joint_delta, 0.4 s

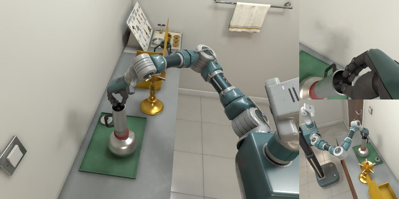R joints 116 62 -95 104 -103 82 -129, 563 -267 349, -1 -1 -100, 99 -17 -1, 11, tips 15 34 124, 23 60 125, 6 59 125, -10 42 58, -22 41 52. Torso joints 706. Base. Camera 410 342 992, 3 -71 -71, -100 -7 3

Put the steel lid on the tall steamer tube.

R509494508488509512492503t500499500i500501500m500503500r500497506l501498505 B500500500
